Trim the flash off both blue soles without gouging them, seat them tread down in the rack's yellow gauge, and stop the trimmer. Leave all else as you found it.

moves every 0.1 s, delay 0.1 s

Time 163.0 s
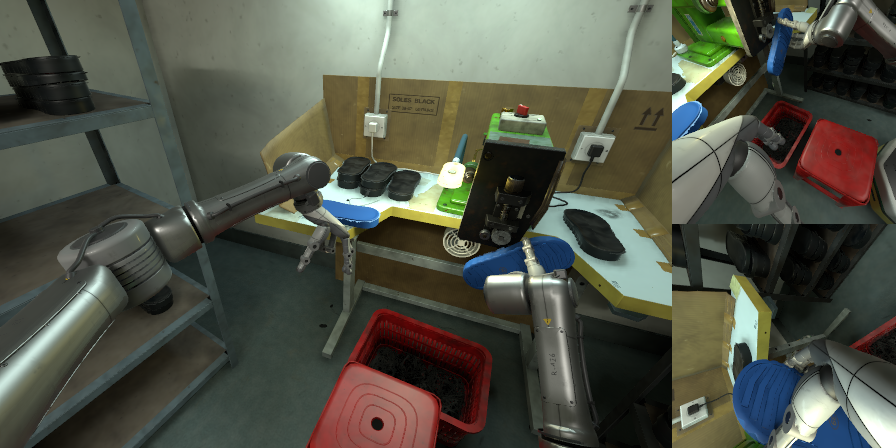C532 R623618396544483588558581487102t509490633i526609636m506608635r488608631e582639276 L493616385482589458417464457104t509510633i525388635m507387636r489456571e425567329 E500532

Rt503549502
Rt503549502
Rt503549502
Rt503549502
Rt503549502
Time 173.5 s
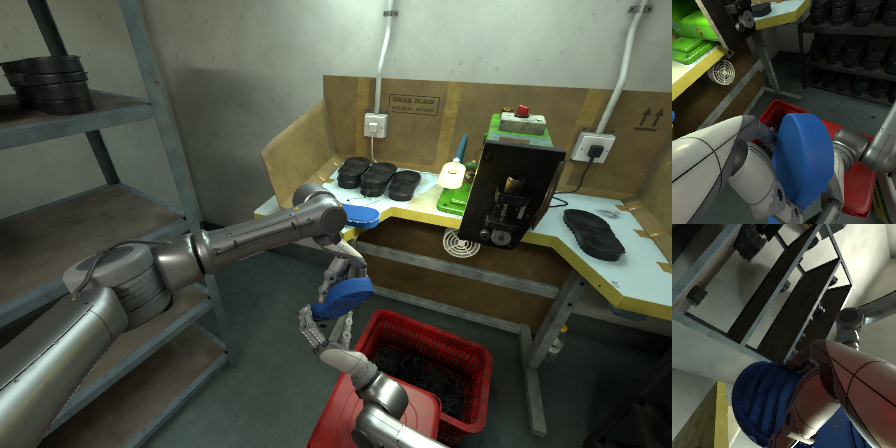C532 R493649379482473595413460472104t508485631i526611635m506609635r488609631e579640276 L503628374480591462418464456087t510499635i526396637m508396635r489454560e423575327 E500532

Rt500496497i499511495m500509497r500510497 Lt498461497
Rt499492494i499514492m500512494r501512495 Lt498461498
Ri499515489m501510494r501510494 Lt498461498
Rt500497498i500508493r501506496 Lt498461498
Ri500501498r500503498 Lt498460497
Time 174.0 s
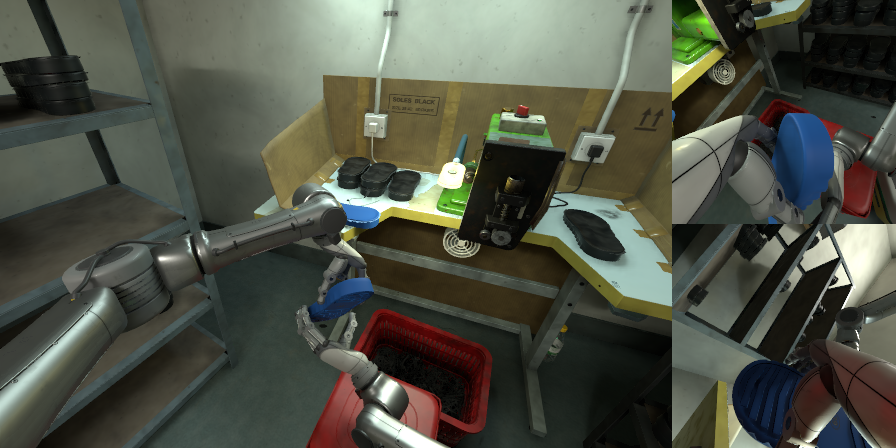C532 R493649379483473595412460472104t508479627i525623629m506621630r489621627e579640276 L502628374480591462418464456087t510499635i526396637m507396635r489453560e423575327 E500532

Rt500499500i500498502 Lt498460497
Lt498460497
Lt497461497
Ri500499501 Lt497461497
Lt497461497
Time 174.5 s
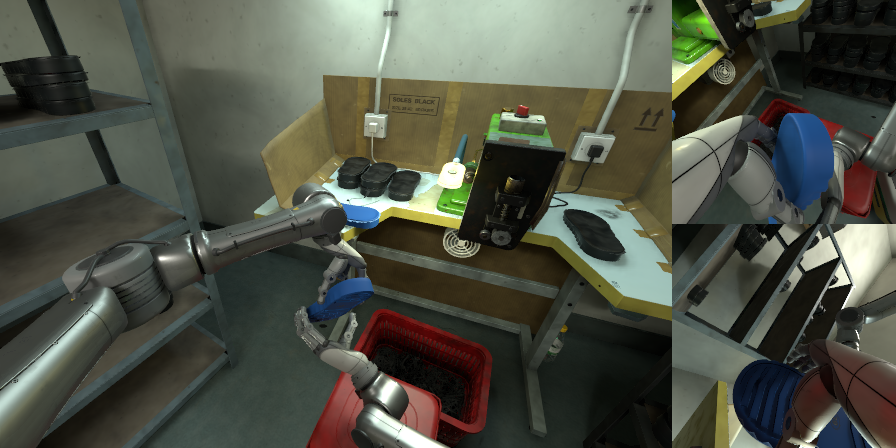C532 R493649379483473595412460473104t508479627i525624628m507623629r489624625e579640276 L502628374480590462418464455086t510499635i526396637m507396635r489453560e423575327 E500532

R500500497502501501500 Lt497461498
R500501495506502501500 Lt497461498i499514502
R501503492509504501500e489501503 Lt497461497
R502503492511505501500e487501503 Lt497460497
R501503493509504501500 Lt496460497
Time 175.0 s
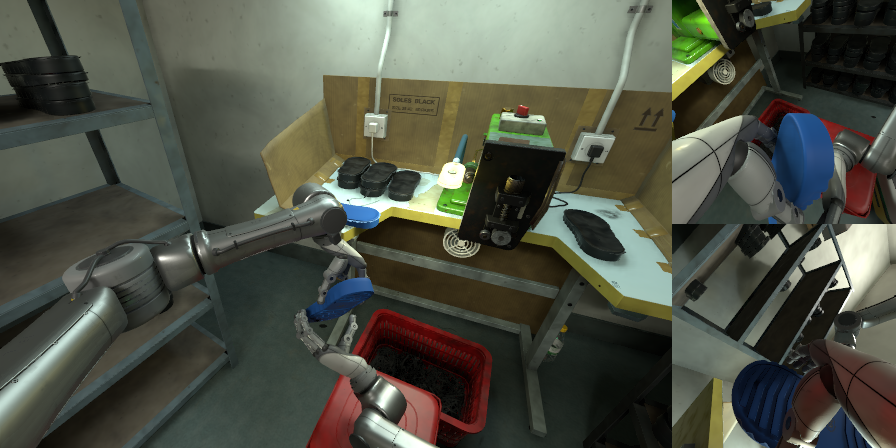C532 R493650377486466593412461472104t508479627i525623628m507623629r489624625e577641276 L502628374480590462418464455087t510499635i526396637m507396635r489453560e423575327 E500532

R500501495506502501500 Lt496461497
R500500497503501501500 Lt496461497
R500499498 Lt496461497
Lt496461497
Lt495461497
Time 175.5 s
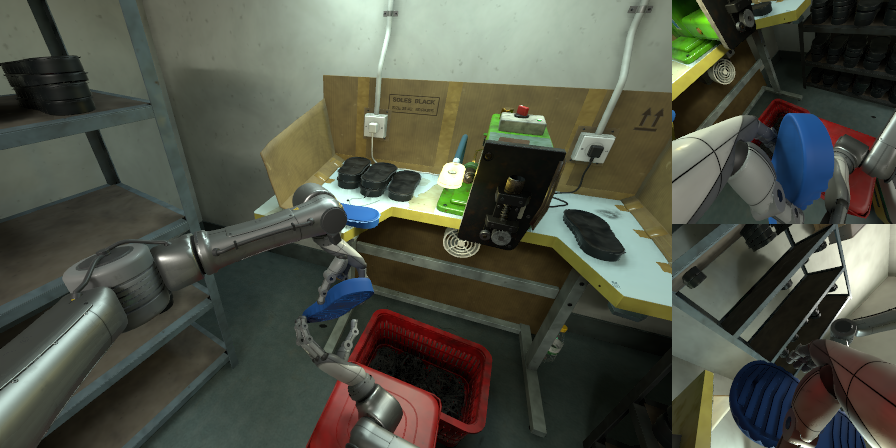C532 R494650375490457590412462472104t508479627i525623628m507623629r489624625e574641276 L502628374480590462418464455086t510499634i526396637m507396635r489453560e423575327 E500532

Lt495461497i500514502
Lt495461497
R501499499 Lt495461497
R501499500 Lt495461497
Lt495461497
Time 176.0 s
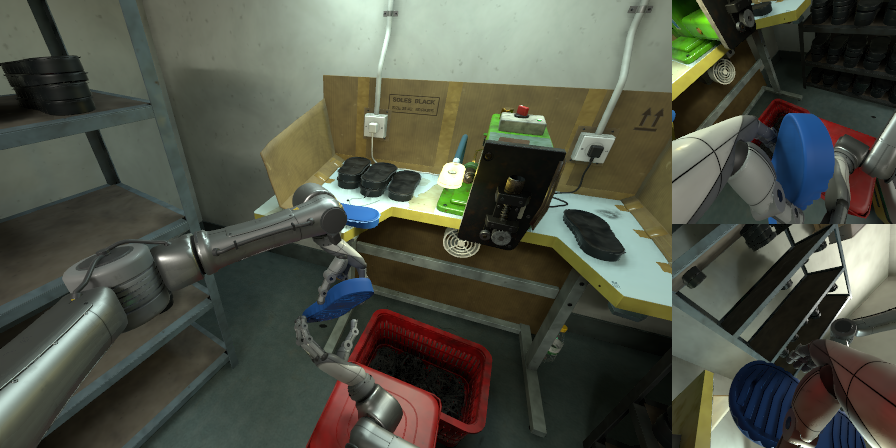C532 R494650375490457590412462472104t508479627i525623628m507623629r489624625e574641276 L502628374480590462418464455086t510499634i526397637m507396635r489453560e423575327 E500532

Lt495461497i499513502
Lt494461497
Lt494461497
Lt494461497
Lt494461497
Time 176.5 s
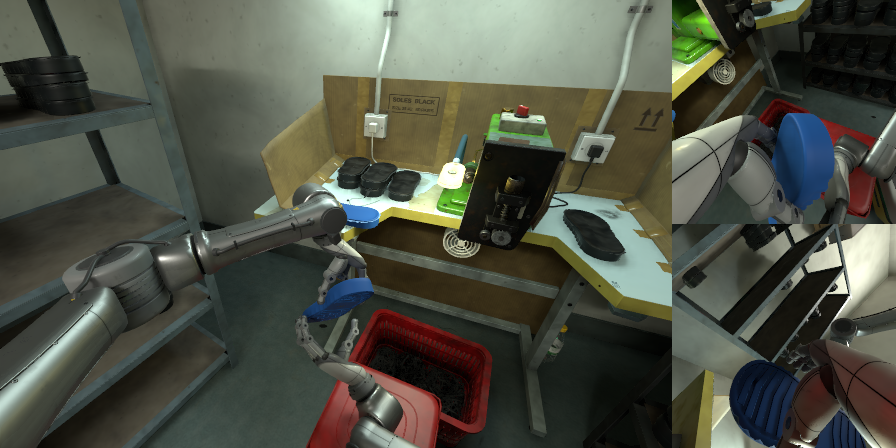C532 R494650375490457590412462472104t508479627i525623628m507623629r489624625e574641276 L502628374480590462418464455087t510499634i526396637m507396635r489453560e423575327 E500532

Lt494461497m500525498
Lt494461497
Lt494461497
Lt494461497
Lt493461497
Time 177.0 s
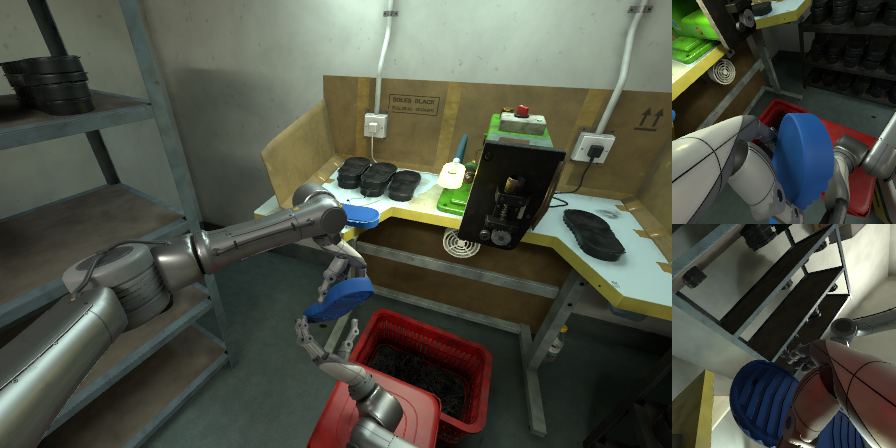C532 R494650375490457590412462472104t508479627i525623628m507623629r489624625e574641276 L502628374480590462418464455087t510499634i526396637m508396636r489453560e423575327 E500532

Lt493461497
Lt493461497m499526498
Lt493461497
Lt493461497
R500500498501500500500 Lt493461497
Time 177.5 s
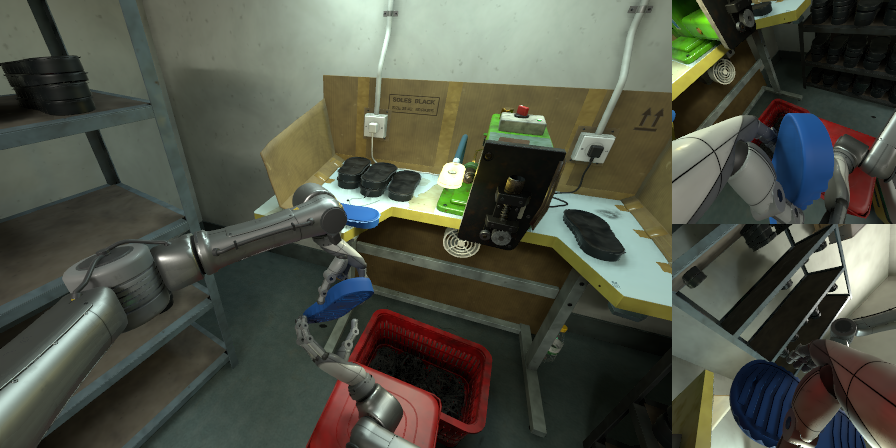C532 R494650375490457590412462472104t508479627i525623628m507623629r489624625e574641276 L502628374480590462418464455086t510499634i526396637m508396636r489453560e423575327 E500532

R500500497 Lt493461497
R500499499502500500500 Lt493461497
R500497501502500501500 Lt493461497
R499496505 Lt493461497
R498495507 Lt493461497i500513502
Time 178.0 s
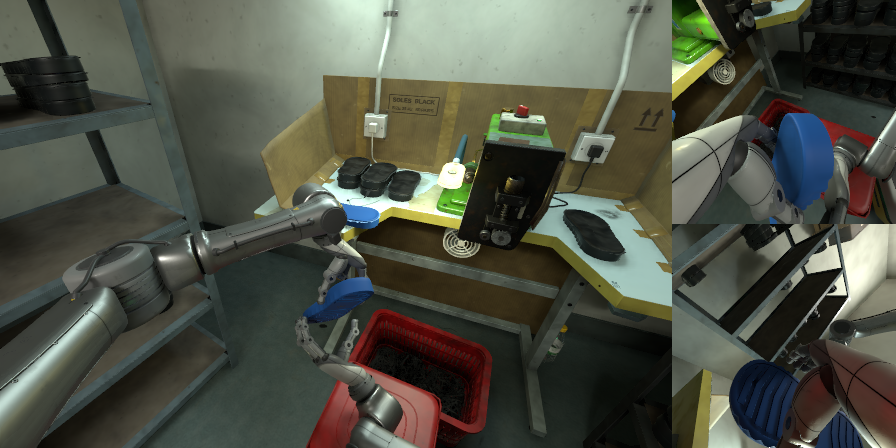C532 R494650375490455589412462471104t508479627i525623628m507623629r489624625e573641277 L502628374480590462418464455086t510499634i526396637m508396636r489453560e423575327 E500532

R499494509 Lt493461497
R499494509 Lt493461497
R499494508 Lt493461497i499512502
R499495505 Lt493461497
R500497502 Lt493461497
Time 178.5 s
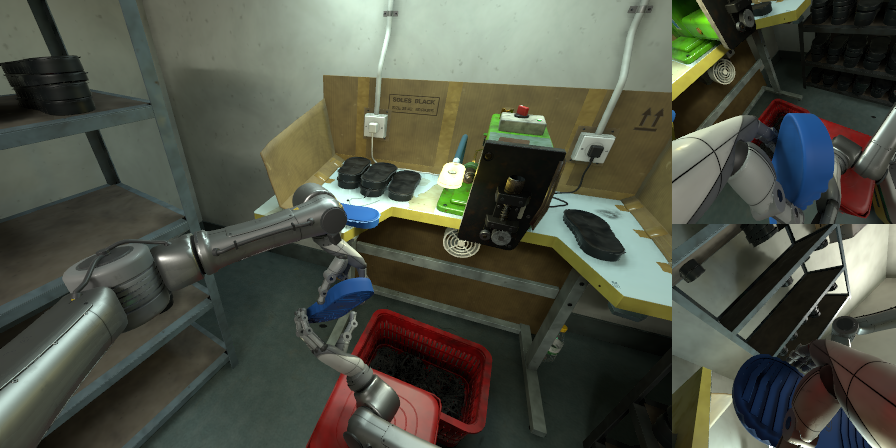C532 R493648380490455589412462471104t508479627i525623628m507623629r489624625e571639280 L502628374480590462418464455087t510499634i527396637m509396636r489453560e423575327 E500532

Lt493461497
Lt493461497
Lt493461497
Lt493461497
Rt500502501i500499501m500499501r500498501 Lt493461497
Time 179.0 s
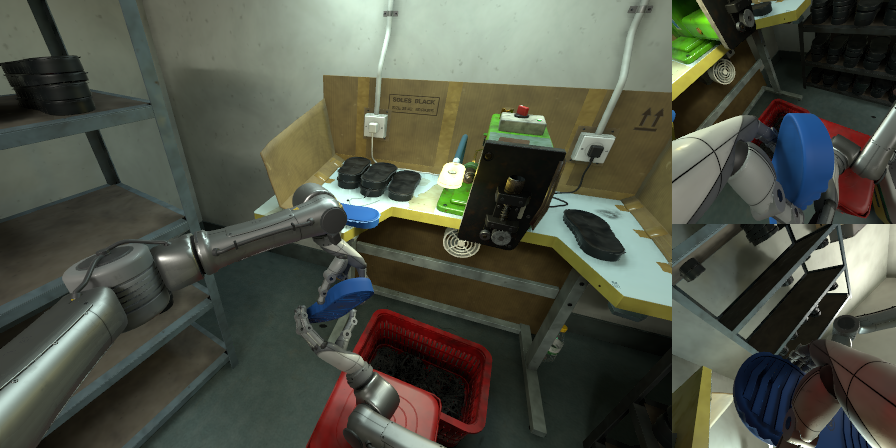C532 R493647381490455589412462471104t508479627i525623628m507623629r489624625e571639280 L502628374480590462418464455087t510499634i527396637m509396636r489453560e423575327 E500532

Rt501505503i500495503m500495503r500495503 Lt493461497
Ri500495503 Lt493461497
Ri500495503m500495503r500495503 Lt493461497
Rt500499500i500496503m500496503r500495503 Lt493461497
Rt500499500i500495503m500496503 Lt493461497
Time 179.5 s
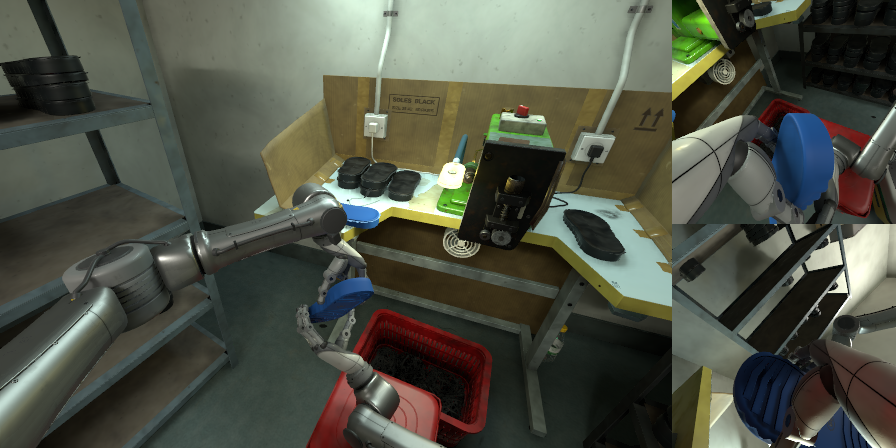C532 R493647381490455589412462471104t508483629i525618632m507618632r489619628e571639280 L502628374480590462418464455087t510499634i527396637m509396636r489453560e423575327 E500532

Rt500502501i500493503m500495502r500495502 Lt493461497
Rt501506503i500498501m500494501r500495501 Lt493461497
Rt501506503i500499500m500494500 Lt493461497
Rt501505503r500496501 Lt493462497
Rt500500499m500495500r500494501 Lt493461497
